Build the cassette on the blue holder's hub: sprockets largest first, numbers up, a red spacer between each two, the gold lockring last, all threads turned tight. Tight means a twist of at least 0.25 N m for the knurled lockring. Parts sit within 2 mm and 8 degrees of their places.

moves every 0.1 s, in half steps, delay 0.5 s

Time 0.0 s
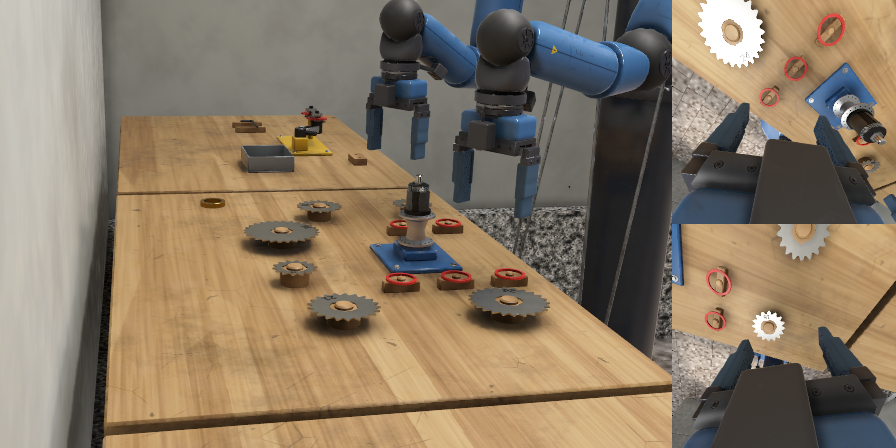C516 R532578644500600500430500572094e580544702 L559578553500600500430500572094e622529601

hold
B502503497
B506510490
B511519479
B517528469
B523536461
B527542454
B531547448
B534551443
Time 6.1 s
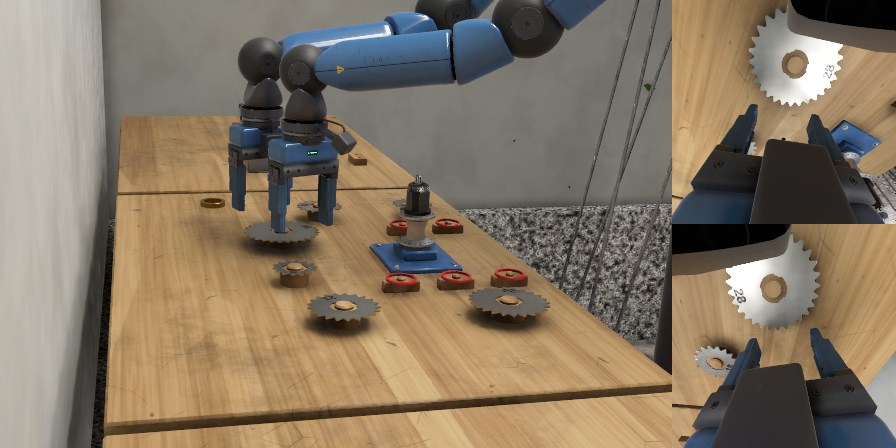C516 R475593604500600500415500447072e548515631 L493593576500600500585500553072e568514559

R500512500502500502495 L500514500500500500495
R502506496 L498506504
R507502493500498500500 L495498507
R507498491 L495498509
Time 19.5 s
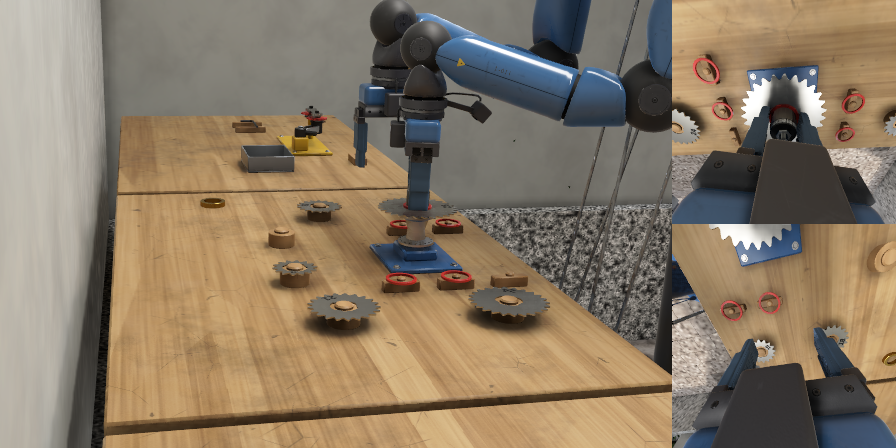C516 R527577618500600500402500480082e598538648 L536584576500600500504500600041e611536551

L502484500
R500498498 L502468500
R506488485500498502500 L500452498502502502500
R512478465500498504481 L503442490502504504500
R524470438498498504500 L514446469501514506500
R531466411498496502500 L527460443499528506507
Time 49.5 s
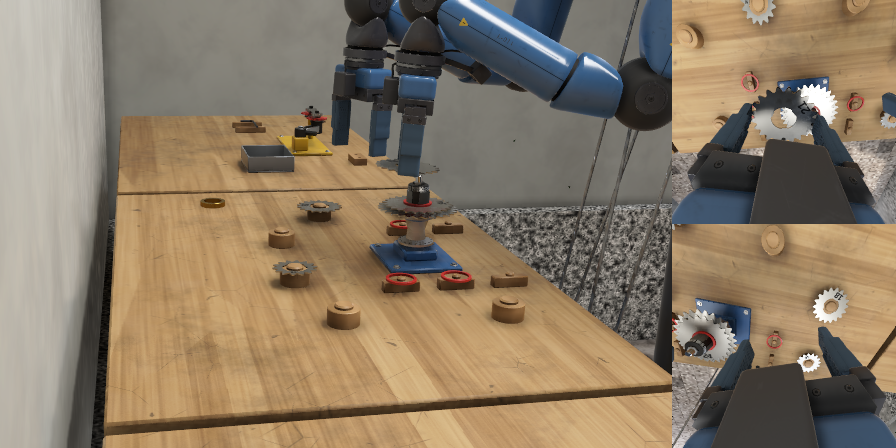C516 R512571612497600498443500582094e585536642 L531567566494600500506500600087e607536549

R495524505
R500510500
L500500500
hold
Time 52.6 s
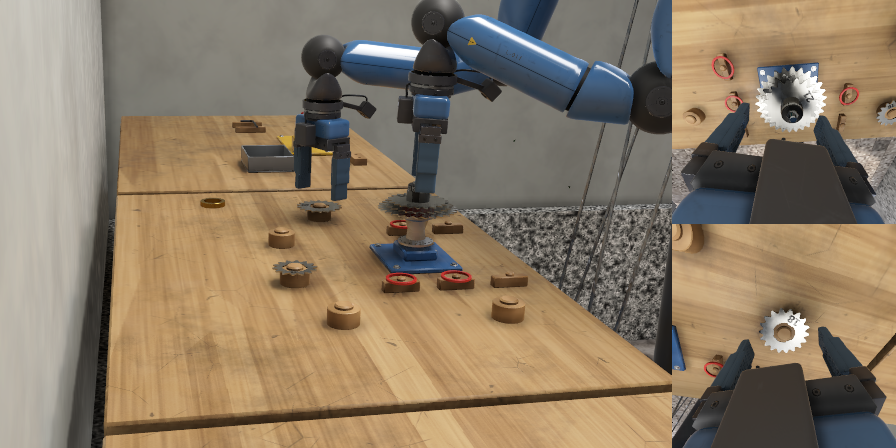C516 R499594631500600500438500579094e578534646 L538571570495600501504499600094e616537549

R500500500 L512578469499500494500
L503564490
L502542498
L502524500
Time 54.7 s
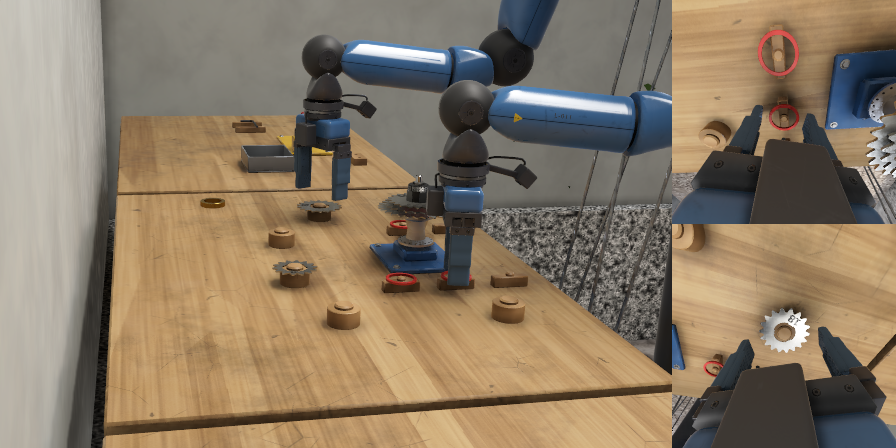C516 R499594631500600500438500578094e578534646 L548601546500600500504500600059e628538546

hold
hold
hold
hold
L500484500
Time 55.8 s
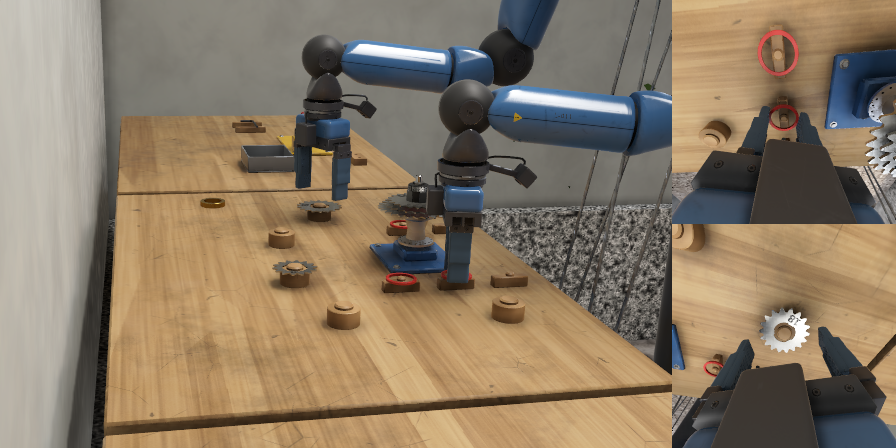C516 R499594631500600500438500578094e578534646 L547599546500600500504500600040e628538546

L468426581503500506500
L465446586
L468474585
L474506569502500498500
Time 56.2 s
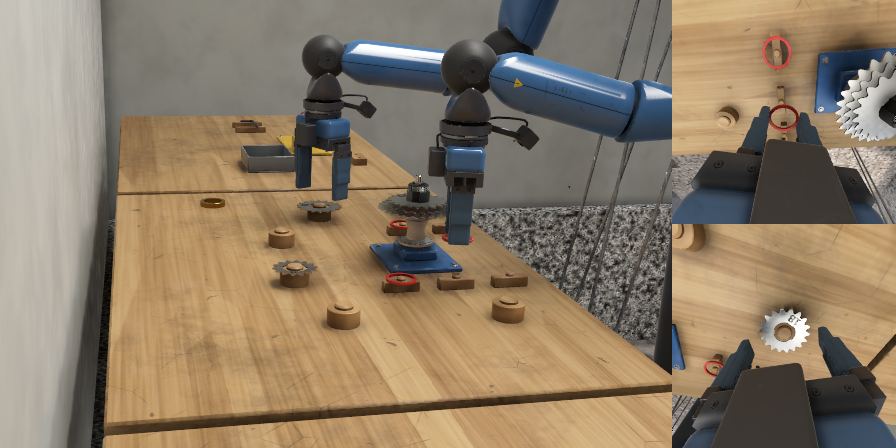C516 R499594631500600500438500578094e578534646 L546583550499600500504500600040e625538546

L482528548501500494500
L491528525499500494500
L497518508498500496500
L500508500
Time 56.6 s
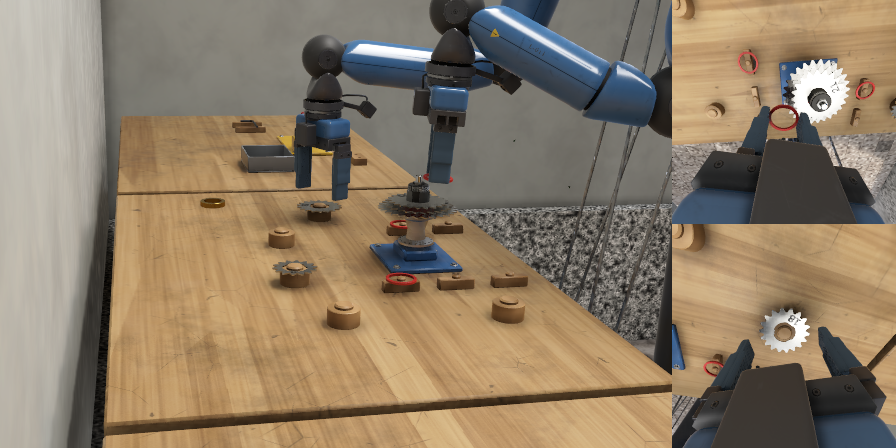C516 R499594631500600500438500578094e578534646 L539568567495600500504500600040e614537550

L500502498500500498500
hold
L500500500
hold
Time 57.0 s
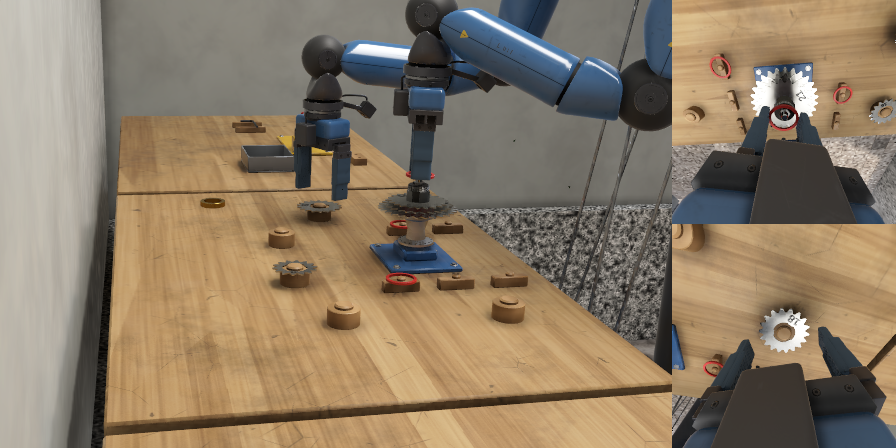C516 R499594631500600500438500578094e578534646 L536573577499600500504500600040e609536552

hold
L502506500
R500500500 L500514500
R498508500 L500520500
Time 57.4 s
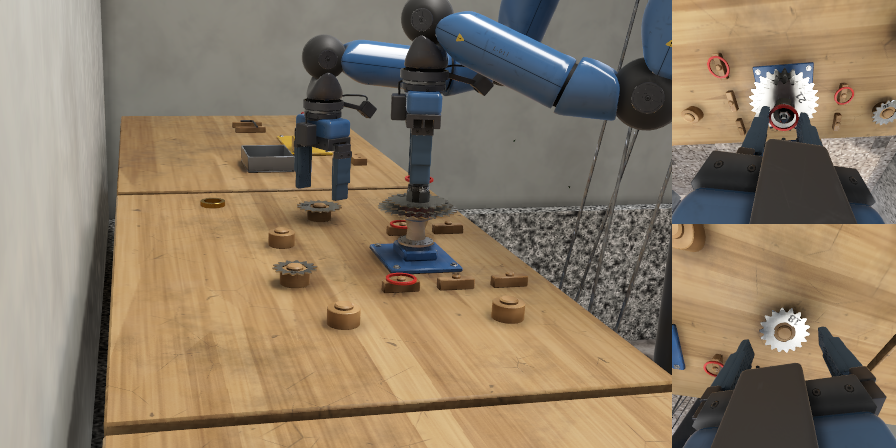C516 R499594631500600500438500578094e578534646 L536574576500600500504500600040e609536552

R496516500 L500524500
R498522500 L500522500
R500526500 L500520500
R500520498 L500512500
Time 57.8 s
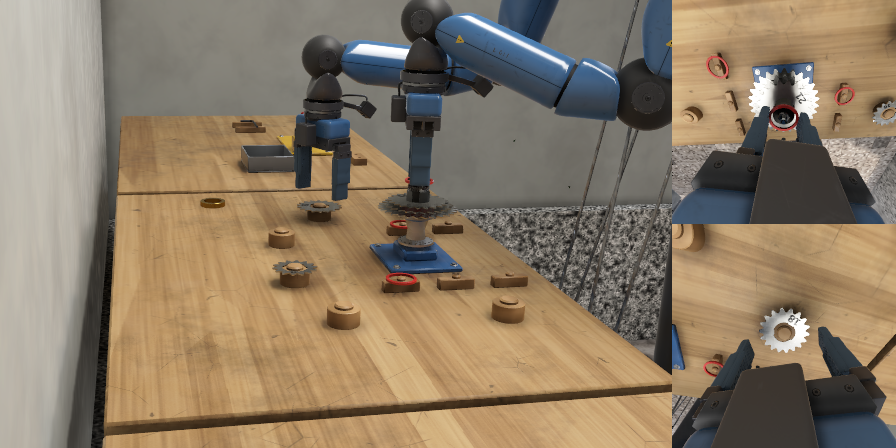C516 R499594631500600500438500578094e578534646 L536575577500600500504500600040e609536552

R500510498 L500506500
R500504500
hold
hold
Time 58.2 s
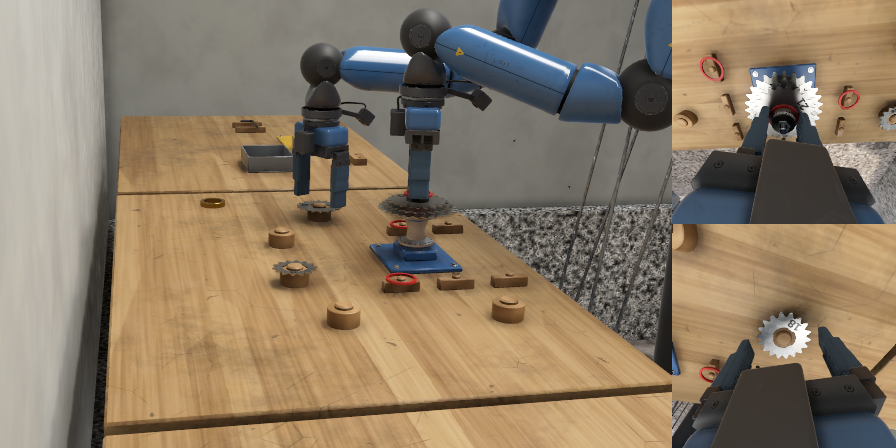C516 R498598631500600500438500578094e577534645 L536580577501600500504500600040e610536552

R500500500500500500469 L500500500500500500515
hold
hold
hold
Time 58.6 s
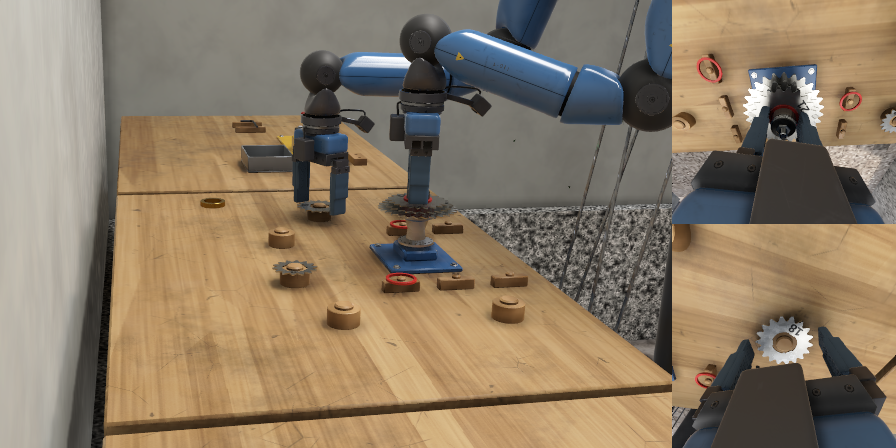C516 R498600631500600500438500578094e577534645 L536581577500600500504500600040e610536552

hold
hold
hold
hold
R502484500 L502486500
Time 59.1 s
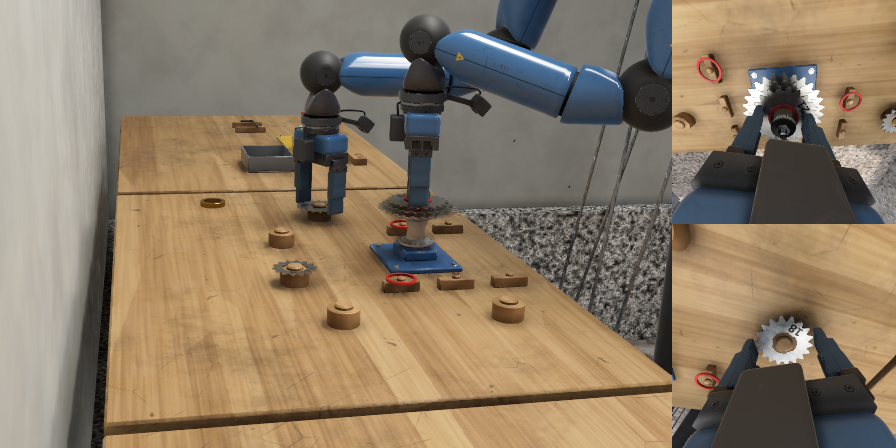C516 R498600631500600500438500578076e577534645 L536581577500600500504500600055e610536552

R504466497500502500500 L500470500502500502500
R512446481500508500500 L499454492501500506500
R527428461500514500500 L497444475501500506503
R544416437500522502500 L492448449501500506500
R556412416498530502500 L485466426
R569416399496538502500 L481508407
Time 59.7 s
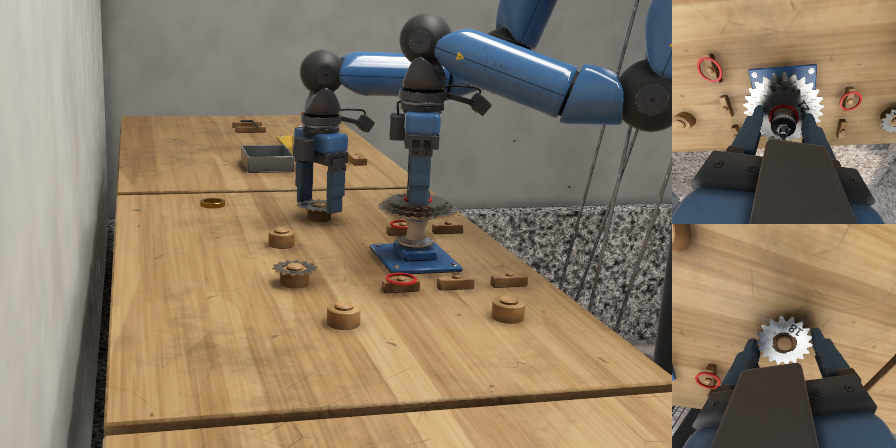C516 R499598631500600500438500578076e577534645 L536579577500600500504500600055e610536552

R574426390496542503500 L478548401498500496500
R576448388496542502500 L481574407497500494500
R576470388494540499500 L484584417497500494500
R571492398494538497500 L489580444
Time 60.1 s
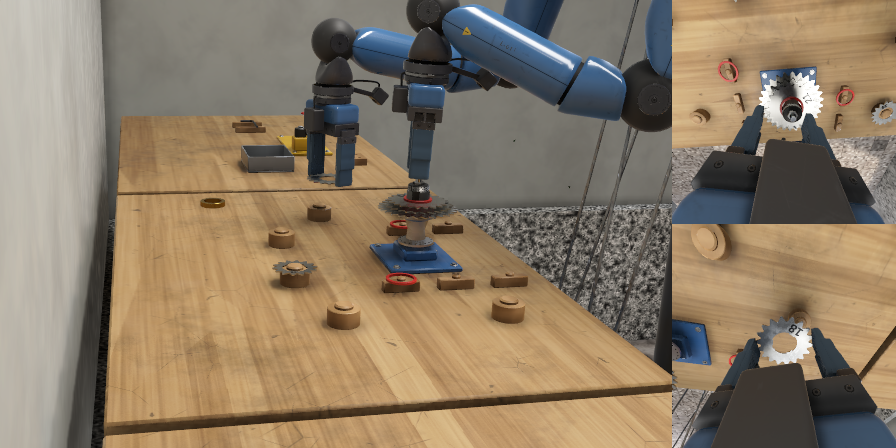C516 R506581620499600500449499586076e583535643 L534568569495600501504499600055e610536549

R563508409497534496500 L493568471
R549526429501526494500 L499548488
R532536451503518494500 L500528498
R515532476502510496500 L500512502
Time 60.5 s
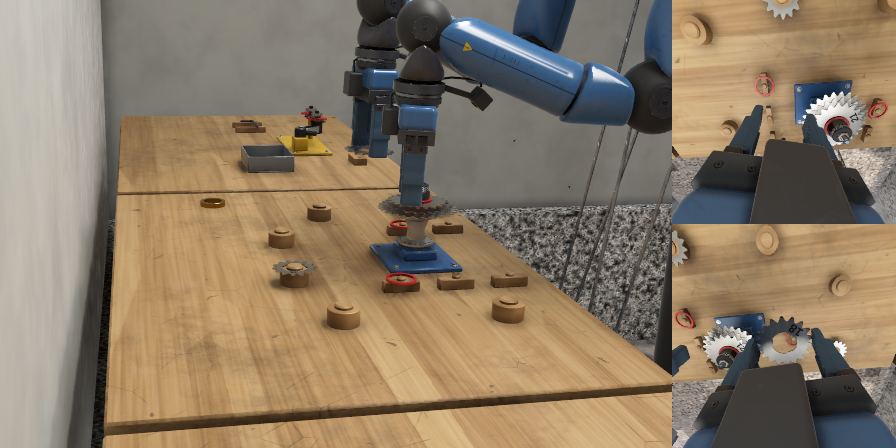C516 R522567596496600498478501598076e588536638 L530580548499600501504499600058e609536545

R505520493502504496500
R500510500500500498500
hold
hold
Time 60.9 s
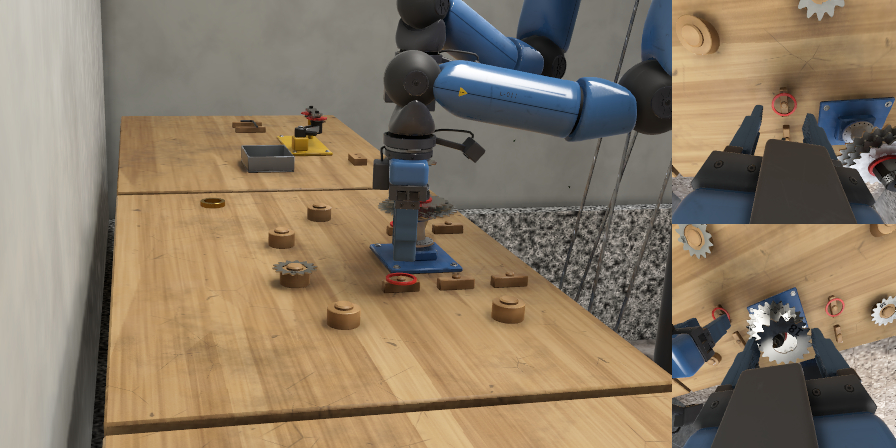C516 R534569580498600498499502600076e589535634 L528592541500600500504500600058e609536545

hold
hold
R502504498
R502510498500502500500 L500502500
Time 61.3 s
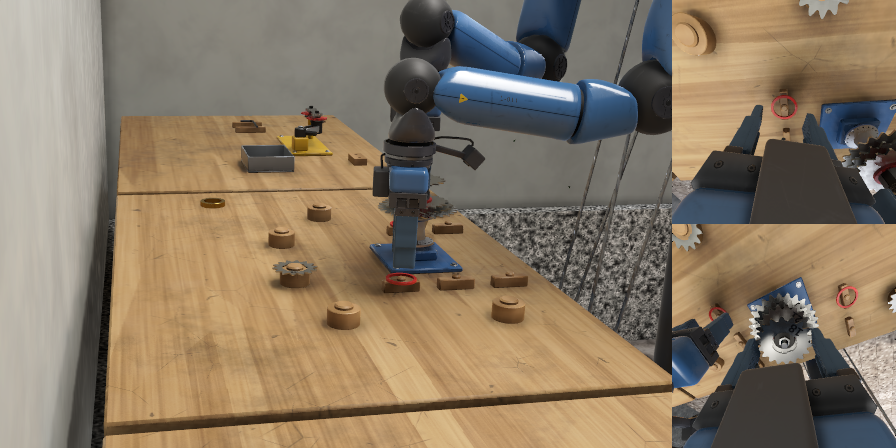C516 R536575576500600500504500600076e589535633 L528594541500600500504500600058e609536545

R502516500 L500510500
R500520500 L498518500
R502524500 L498524500
R500530500 L498528498
R500524500 L498524498
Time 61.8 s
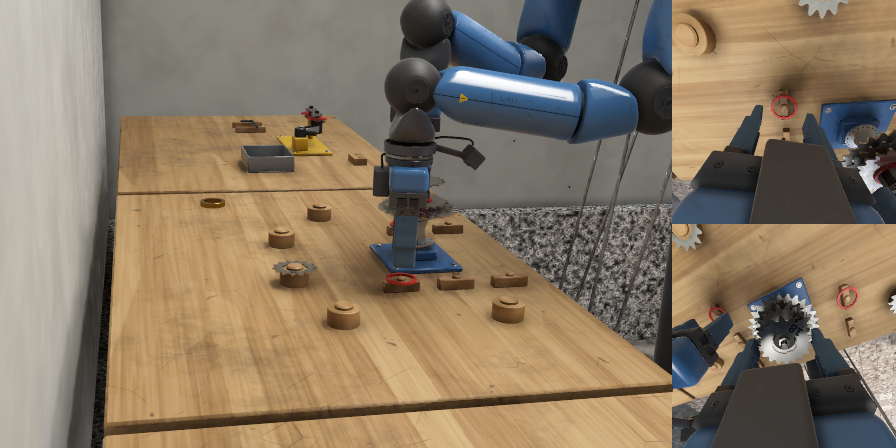C516 R536575576500600500504500600076e589535633 L528594541500600500504500600058e609536545

R500510500 L500514500
L502506500
hold
hold
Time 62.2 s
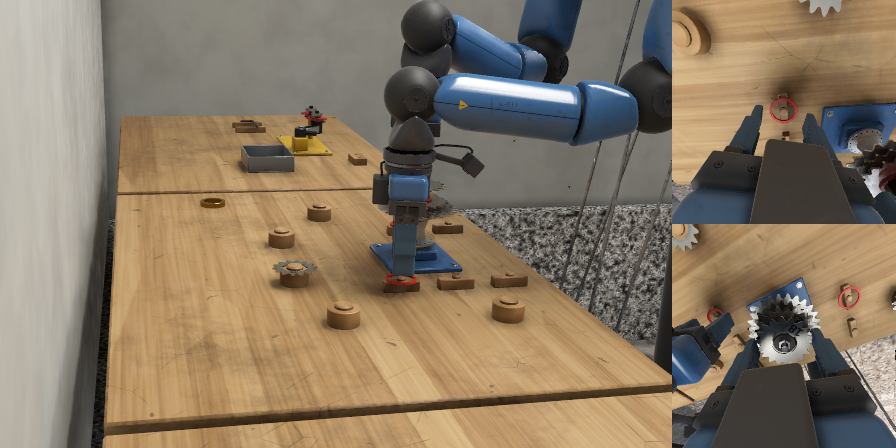C516 R536579576499600500504500600076e590535634 L528598542500600500504500600058e608536545

R500500500500500500515 L500498500500500500470
hold
L500500500
hold
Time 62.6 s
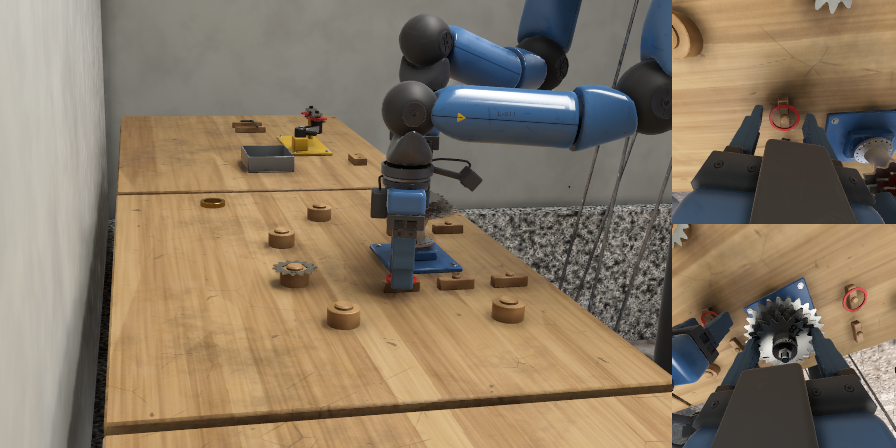C516 R536581576500600500504500600076e590536634 L528601541500600500504500600058e608536545

hold
hold
hold
hold
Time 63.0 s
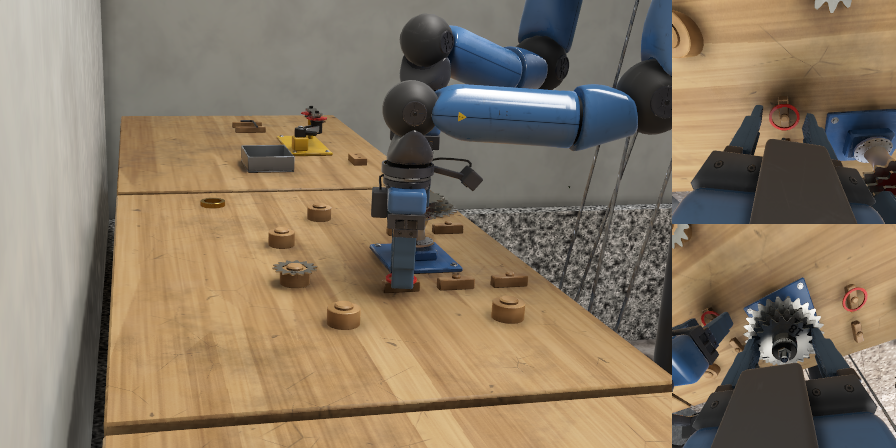C516 R536581576500600500504500600076e590536634 L528601541500600500504500600058e608536545

R500486500
R500470502 L500496500
R501458510498498502500 L500482500
R503450525495494505495 L502464502
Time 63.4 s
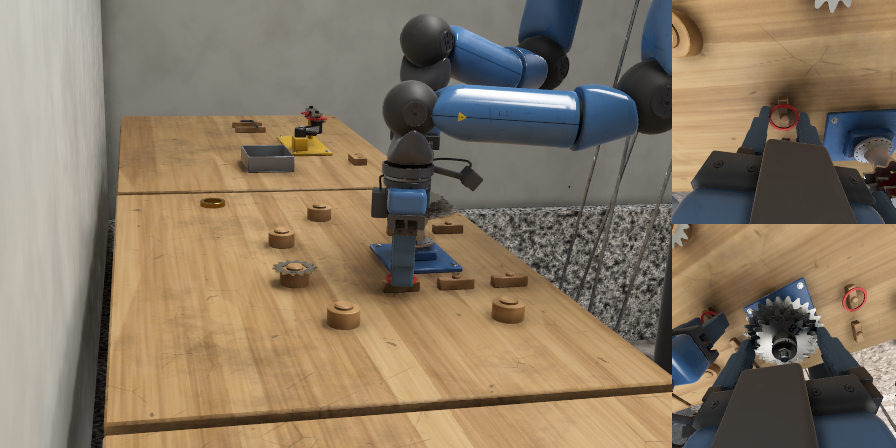C516 R536581576500600500504500600091e590536634 L528601541500600500504500600040e608536545

R506456553495488505500 L506440517
R506470581498482504500 L508416535
R507486608500476504500 L515404562500500500500
R507500626502474504500 L519402589502500502500
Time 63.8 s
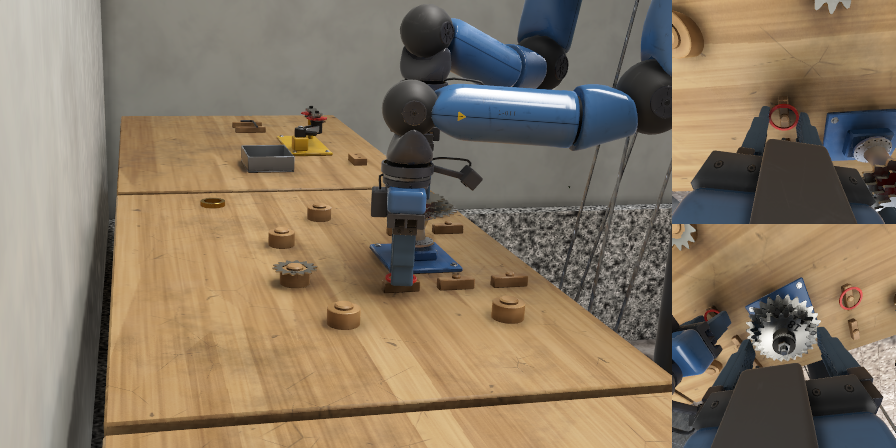C516 R536577577500600500504500600091e589535634 L528600541500600500504500600040e608536545

R508522636504472500500 L524414604502500504500
R510546636506470499500 L526436606502500502500
R509568628506472497500 L521478591
R508582618507474495500 L514514570502500496500
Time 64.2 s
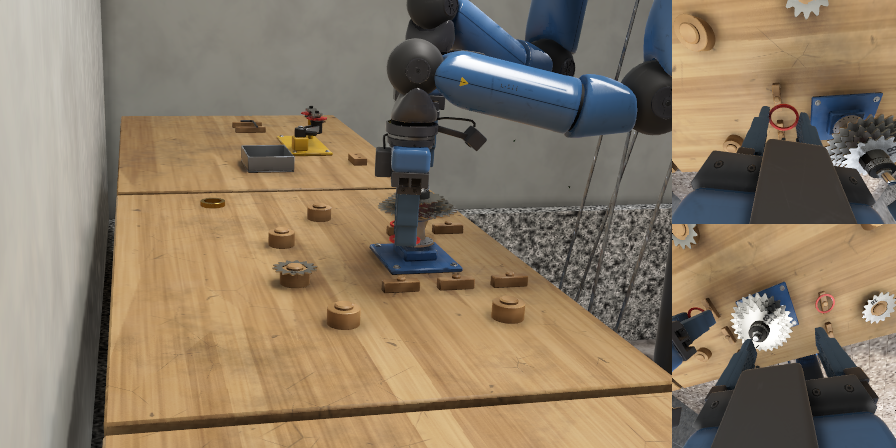C516 R537568594496600496490504599086e597538644 L530582549499600500504500600040e610536546

R507580593506480497500 L507526539501500494500
R504568569504484498500 L502522514
R501548540 L500512502500500498500
R502528516
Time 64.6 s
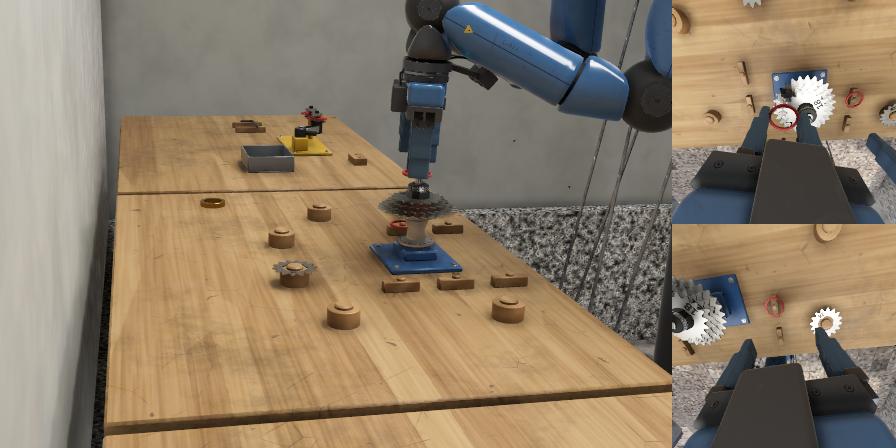C516 R539575620497600497471502596086e609538653 L535569569496600500504500600040e610536550

R502514504502500500500 L500500500
R500504500
hold
hold
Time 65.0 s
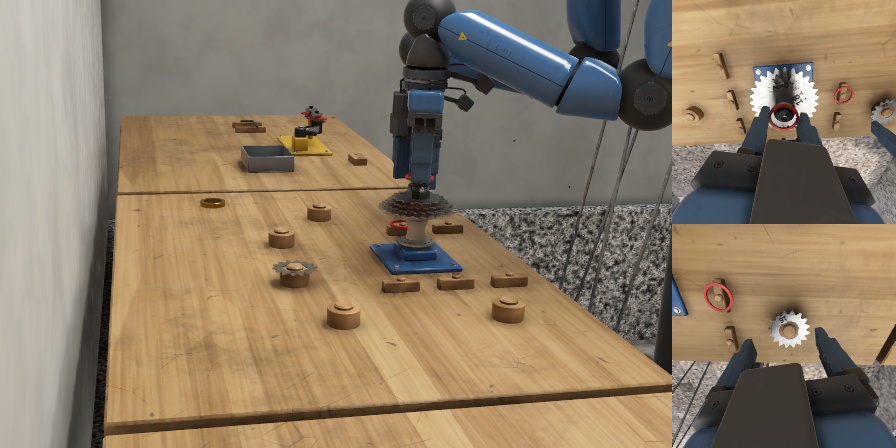C516 R540592639500600499458501591086e619537653 L536574576500600500504500600040e610536552

hold
L500504500
R500502500 L502510502
R500508500500498500500 L502516502
R500516500 L500520500
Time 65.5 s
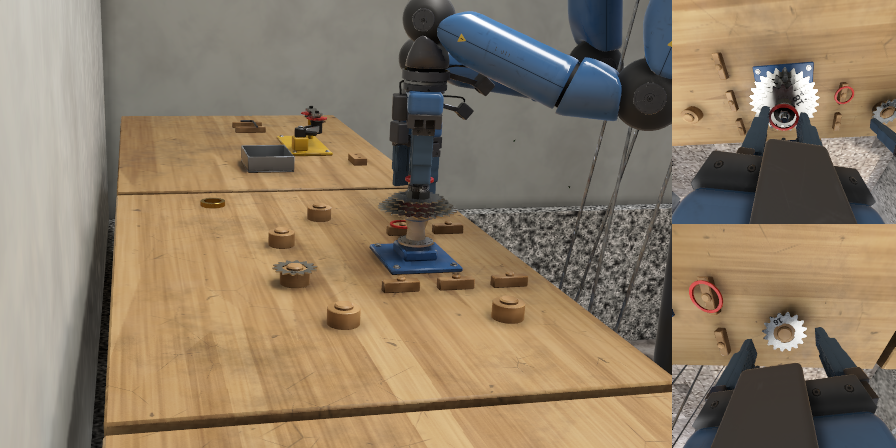C516 R540593640500600500458500591086e619537653 L536574576500600500504500600040e610536552

R500522500 L500520500
R500524500 L500516500
R500520500 L500512500
R500512500 L500506500
hold
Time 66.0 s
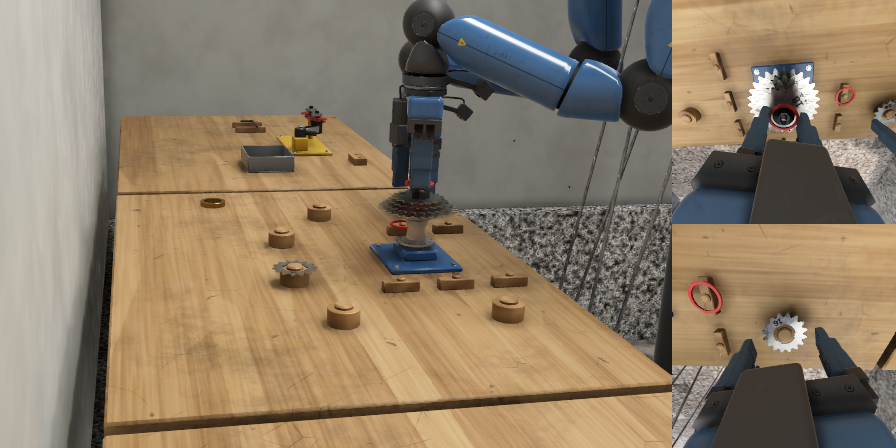C516 R540594640500600500457500590086e619537653 L536576577500600500504500600040e610536552

hold
R500500500500500500470 L500500500500500500515
R500500500
hold
